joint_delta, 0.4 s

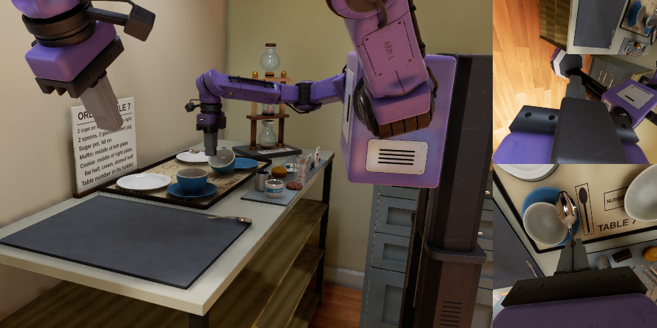R joints 60 58 123 99 -62 -122 -86, 514 -311 134, 0 0 -100, -28 -96 0, 6. L joints 161 46 -5 66 32 -124 10, 458 481 368, -7 -53 -84, -22 -82 53, 0. Torso joints 738. Base. Camera 201 1000 464, 15 -95 -26, -99 -16 2

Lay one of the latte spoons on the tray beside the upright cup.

R420516495436386640322494 L500500500499501499500501 B500500500
